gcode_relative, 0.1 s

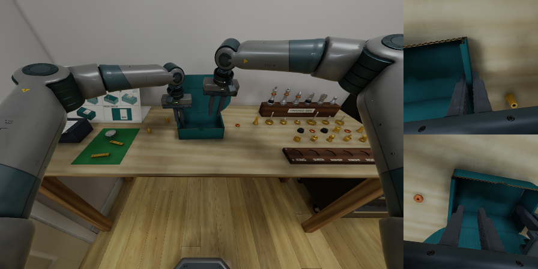R 683 -58 122, 27 9 -96, -7 99 8, 28. L 707 110 34, 8 0 -100, -3 100 0, 9. Base. Head 0 40. Camera 141 0 451, 76 0 -65, 0 -100 0

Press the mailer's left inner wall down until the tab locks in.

T1 G91 G1 X-4.6 Y14.8 Z-1.1 A2.0 B-3.2 C0.7 S20.0
T2 G91 G1 X0.0 Y0.0 Z0.0 A0.0 B0.0 C0.0 S4.7
